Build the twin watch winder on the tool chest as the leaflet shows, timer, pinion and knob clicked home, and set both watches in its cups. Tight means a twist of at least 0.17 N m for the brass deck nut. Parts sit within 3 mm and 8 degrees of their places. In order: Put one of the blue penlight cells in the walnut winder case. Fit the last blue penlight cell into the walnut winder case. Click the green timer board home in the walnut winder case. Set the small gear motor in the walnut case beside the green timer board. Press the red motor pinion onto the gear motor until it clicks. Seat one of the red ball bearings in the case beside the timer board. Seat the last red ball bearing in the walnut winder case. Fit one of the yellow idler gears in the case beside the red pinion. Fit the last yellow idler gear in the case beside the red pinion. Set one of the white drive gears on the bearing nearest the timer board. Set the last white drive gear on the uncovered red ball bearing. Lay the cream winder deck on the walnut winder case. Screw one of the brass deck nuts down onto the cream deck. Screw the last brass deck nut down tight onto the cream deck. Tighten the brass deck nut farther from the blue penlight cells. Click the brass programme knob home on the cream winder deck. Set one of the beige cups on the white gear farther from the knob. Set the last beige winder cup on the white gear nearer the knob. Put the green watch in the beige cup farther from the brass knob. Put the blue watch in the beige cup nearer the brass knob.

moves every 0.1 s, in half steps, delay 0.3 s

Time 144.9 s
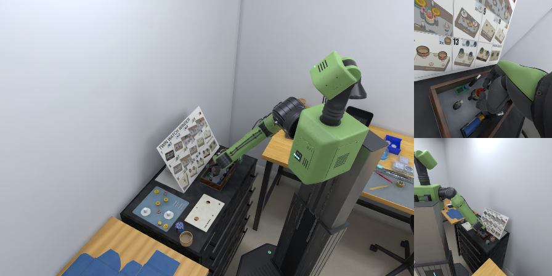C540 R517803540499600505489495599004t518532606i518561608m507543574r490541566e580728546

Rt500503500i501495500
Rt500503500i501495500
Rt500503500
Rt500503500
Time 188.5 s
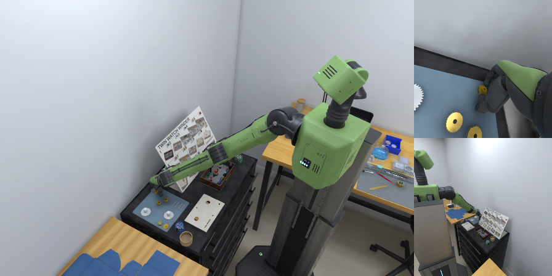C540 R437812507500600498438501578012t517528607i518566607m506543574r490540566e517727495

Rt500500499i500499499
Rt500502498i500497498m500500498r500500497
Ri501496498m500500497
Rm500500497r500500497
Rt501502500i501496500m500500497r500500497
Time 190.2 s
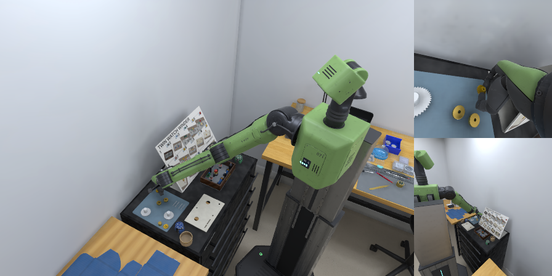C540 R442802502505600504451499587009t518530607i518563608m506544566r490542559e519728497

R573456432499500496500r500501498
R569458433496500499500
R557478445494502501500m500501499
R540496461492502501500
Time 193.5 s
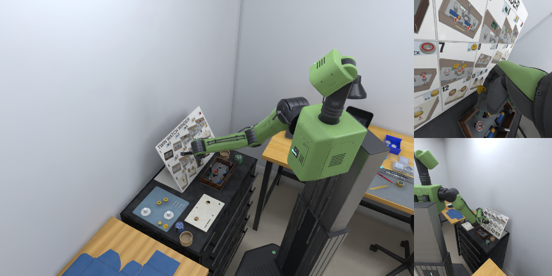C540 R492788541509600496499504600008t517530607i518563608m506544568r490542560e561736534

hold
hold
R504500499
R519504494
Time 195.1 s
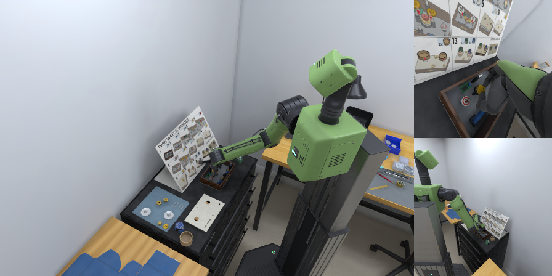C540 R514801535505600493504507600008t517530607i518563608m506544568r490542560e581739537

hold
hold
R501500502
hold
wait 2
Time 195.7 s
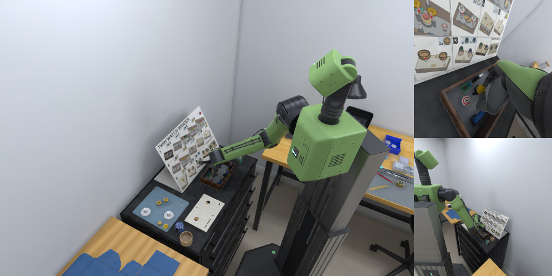C540 R514801535505600493504507600008t517530607i518563608m506544568r490542560e581739536

R500506500
R500512500499502502500
R502514499
R502512499499502502500
hold
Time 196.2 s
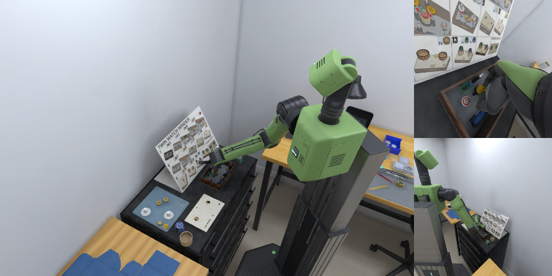C540 R514802536505600493504507600008t517530607i518563608m506544568r490542560e581739536

R500502500
hold
hold
Rt500501500i500498499
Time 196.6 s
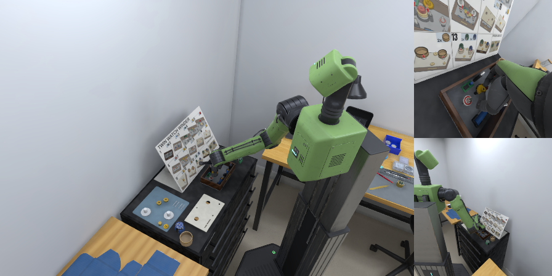C540 R515804536503600492506508600008t517530607i518563608m506544568r490542560e581739536

Ri500499500
Rt500499500i500501500
Rt500498500i500503500
Rt500497500i500504500
Rt500498500m500500503r500499503
Rm500500505r500499505
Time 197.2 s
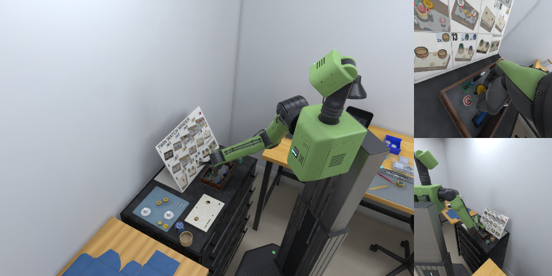C540 R515804536503600492506508600008t517530607i518563608m506544568r490542560e581739536

Rm500500505r500499505
hold
Rm500500502r500499502
R500496500
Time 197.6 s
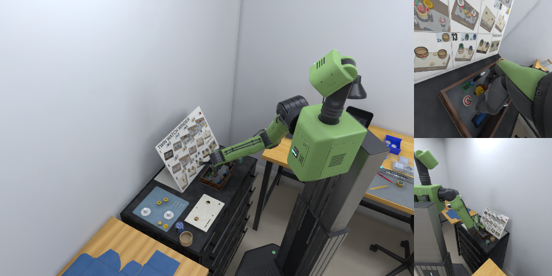C540 R515804536503600492506508600013t517527607i518567608m506543571r490541563e581739536

R500482500502494499500r500500501
R500466500502488501500
R500454500504486501500
R500452500504486501500
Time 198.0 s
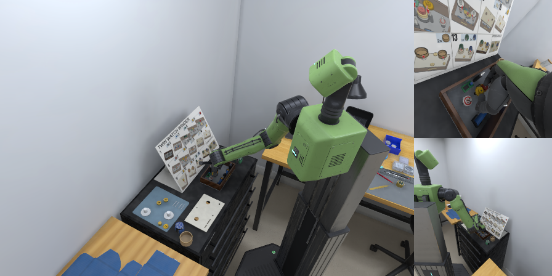C540 R515802536504600493504507600013t517527607i518567608m506543574r490540566e582739537

R500468500
R499490498502496499500
hold
R500500500500500500500
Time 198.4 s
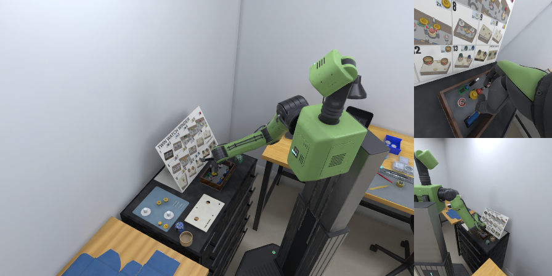C540 R514793536503600496495504600013t517527607i518567608m506543574r490540566e583736541

B500500499
B500500489
B500500474
B500500463
R503502501 B500500465
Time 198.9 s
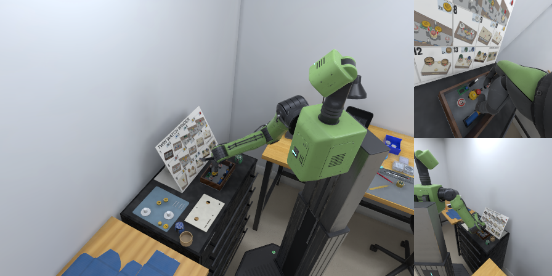C540 R514793536503600496495504600013t517527607i518567608m506543574r490540566e583736541

B500500479
R499500498
hold
hold
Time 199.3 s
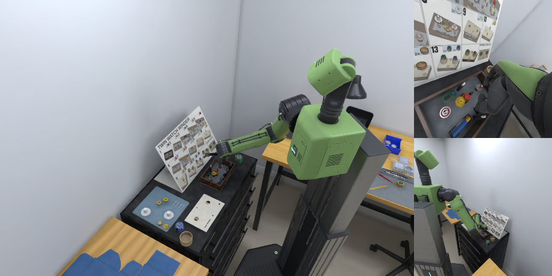C540 R522794545503600496503504600013t517527607i518567608m506543574r490540566e590736544

hold
hold
R491500488496492500500t500498500i499502500
R481502473493486499500t500496500i499504500
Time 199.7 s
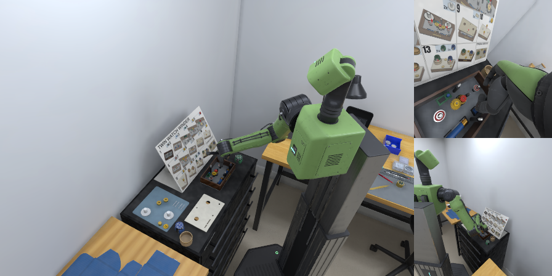C540 R523794545503600496505504600013t517527607i518567608m506543574r490540566e591736544

R471504460490478496500
R464506452488472496500
R463504450486470497500t500499499
R462504448487470499500
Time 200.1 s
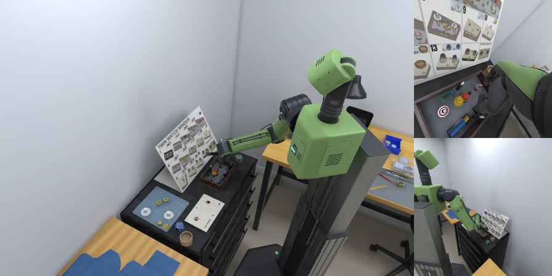C540 R520794542504600492498508600017t517524607i517569608m506543574r490540566e589738541

R461506447487468499500
R461506447488468498500
R460506447489468500500
R460506447490470502500
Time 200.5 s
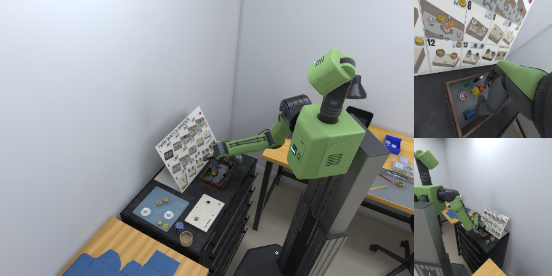C540 R512795531509598484476518595019t517523606i517571608m506543574r490540566e585742534

R461506447490470502500
R461504447492468501500
R461504447493466503500
R461506445493468503500
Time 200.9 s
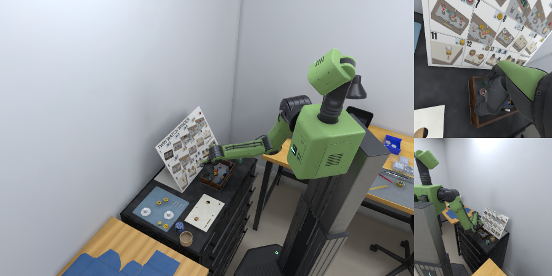C540 R504796520514597479455525586019t517523606i517571608m506543574r490540566e581745527

R461506445493468503500
R459504445493468505500
R459506445496468506500
R461506445496468506500
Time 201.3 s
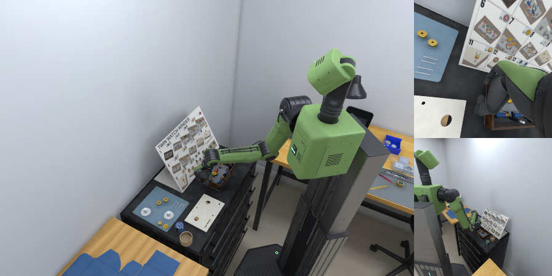C540 R495797508518596478435528570019t517523606i517571608m506543574r490540566e575747518

R461504445496468506500
R461504445499468507500
R461506445499468507500
R459506445499468509500
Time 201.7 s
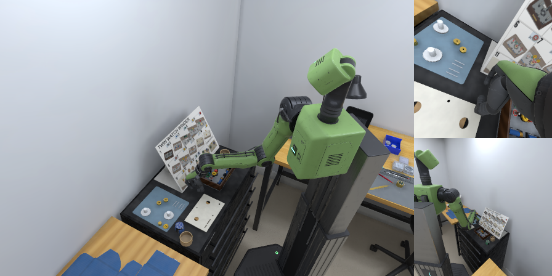C540 R487798497520596479419528552019t517523606i517571608m506543574r490540566e569747510

R459504445499468509500
R461504445502468510500
R461504445502468510500
R461506445502468510500
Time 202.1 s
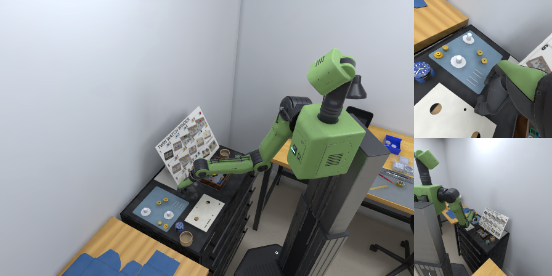C540 R479799487519597483409524533019t517523606i517571608m506543574r490540566e565747504

R461504445503470512500
R461504445503470514500
R461504445505470513500
R461504447505470513500
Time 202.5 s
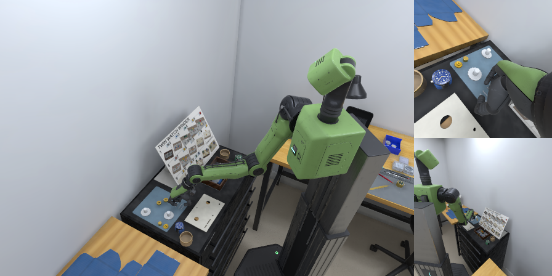C540 R469801474516598489402516507019t517523606i517571608m506543574r490540566e557744494

R463504446506470515500
R464508448506472515500
R470514458505478513500
R480520471504486509500
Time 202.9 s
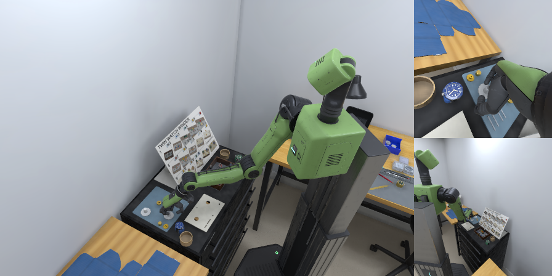C540 R460802463508600496401507486019t517523606i517571608m506543574r490540566e550740487

R491514484
hold
R500500500
hold
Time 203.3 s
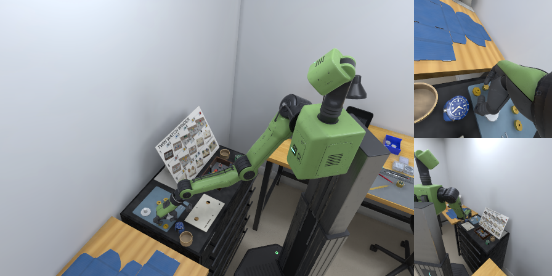C540 R454805455500600500404500472019t517523606i517571608m506543574r490540566e545737483

hold
R498516501
R496534501
R496536501
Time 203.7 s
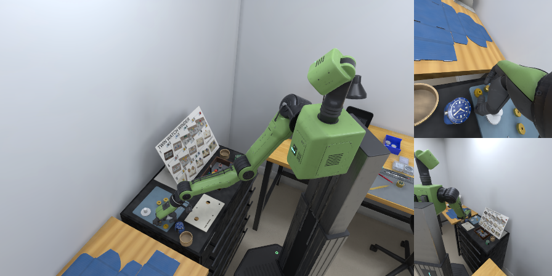C540 R454805455500600500404500472019t517523606i517571608m506543574r490540566e545737483

R498530501
R500516500
hold
hold
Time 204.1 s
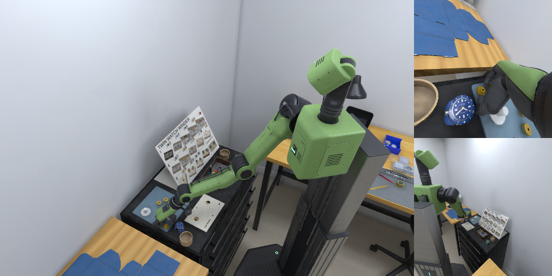C540 R454811455500600500404500472019t517523606i517571608m506543574r490540566e540734482

Ri500501501
Rt500504501i500497501
Ri500496501
R503502501t500504500i500496500
Rt500503500i501495500
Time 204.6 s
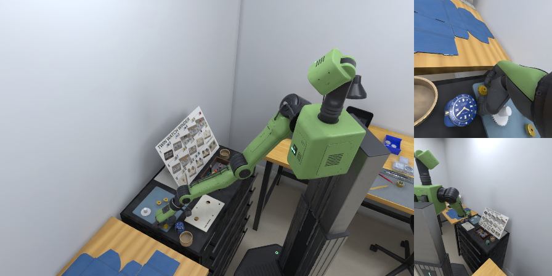C540 R453812455499600500404499472019t517523606i517570607m506543574r490540566e540734482

Ri501495500
Rt500502500
Rt500503500i500495501
Rt500499500i500499500
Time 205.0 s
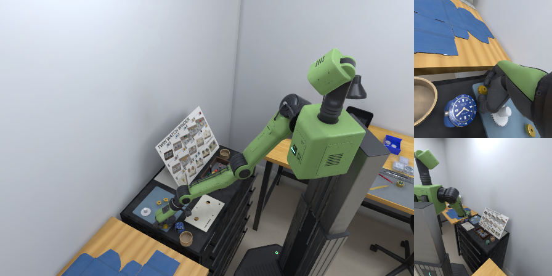C540 R453812455500600500404500472013t517527607i517566607m506543574r490540566e540734482

Rt500501499i500498499m500500499r500500499
Rt500502498i500497498m500500497r500500497
Rt501504498i501496498
Rm500500497r500500497
Rt500503499m500500497r500500497
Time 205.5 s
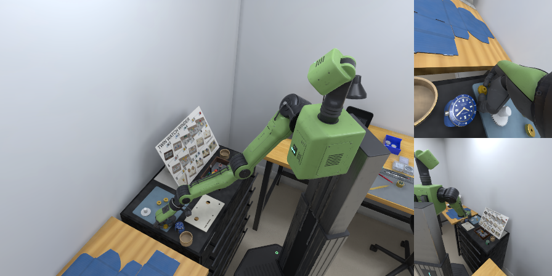C540 R453812455500600500404500472010t517528606i518563607m506543574r490540566e540734482

Rm500500497
Ri501495499m500500497r500500497
hold
Rm500500497r500501497
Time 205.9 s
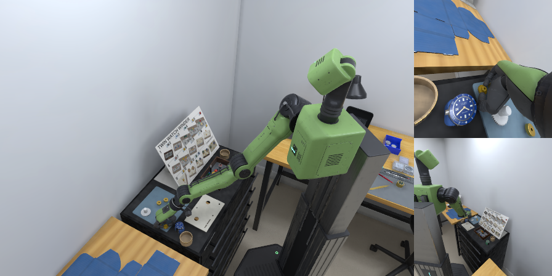C540 R454812455500600500404500472009t518530606i518563607m506543570r490540562e540734482

R502500499
R502482499
R503462503499502498500m500501498r500501499
R513452523497512493500
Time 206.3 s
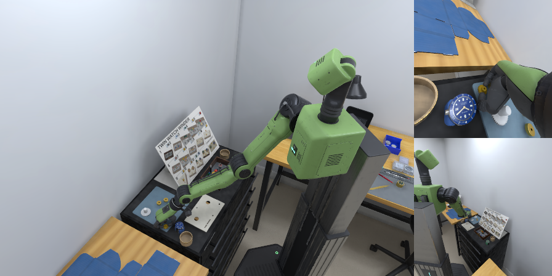C540 R454812455500600500404500472009t518530606i518563608m506543567r490541559e540734482

R527456541495522487500
R535472550494526485500t500503498i500495497m500501499r500501499
R534484553494530485500
R535492555494532485500
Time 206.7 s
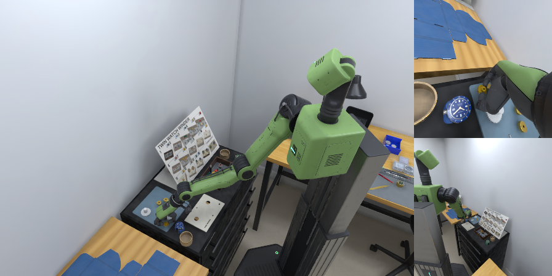C540 R456805458504600498403503478009t518530607i519563608m506544564r490542557e547739485

R534494553495532487500
R537494554497532486500
R537494554497532486500
R537494554497532488500
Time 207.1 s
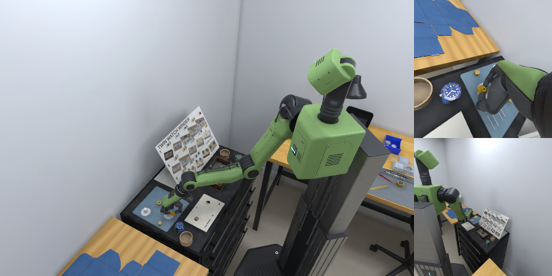C540 R464801469513599491401513499009t518530607i518563608m506545563r490543556e554743492

R538494556498532490500
R537494554498532490500
R537494554501532491500
R539494553501532491500
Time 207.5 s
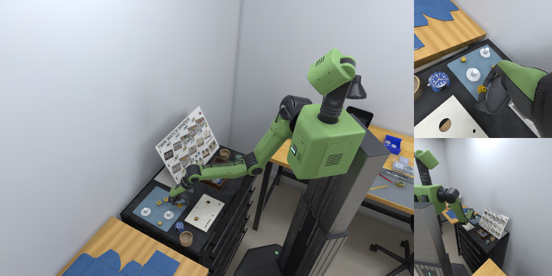C540 R471800479518597486404521519009t518530607i518563608m506545563r490543556e558745498

R539494555501534491500
R539494553501534493500
R539494553502534495500
R539494553504534494500
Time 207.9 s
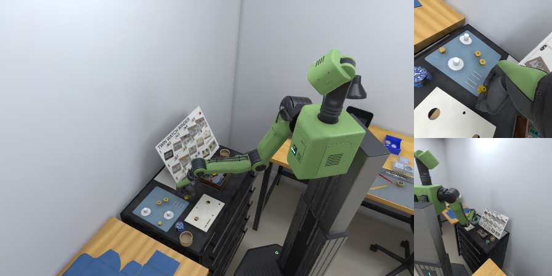C540 R481798492520596480415528544009t518530607i518563608m506545563r490543556e565747508

R538494552504532494500
R536492552505532496500
R537492554507534495500
R538494552507534497500
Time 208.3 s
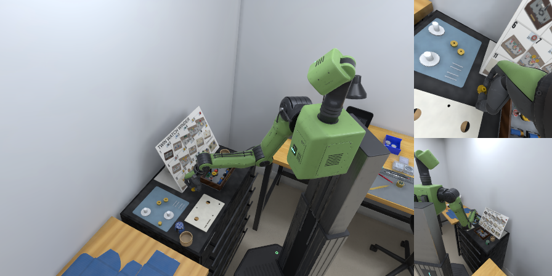C540 R489797503519595476430530565009t518530607i518563608m506545563r490543556e571746516

R538494552507532497500
R540492551508532499500
R540492551508534499500
R538494552511534500500
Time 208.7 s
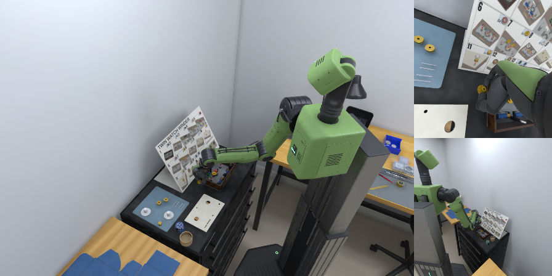C540 R497796514515596476449528581009t518530607i518563608m506545563r490543556e576745523

R535494550511532500500
R537494550511532500500
R537492550512532502500
R539496549512532504500
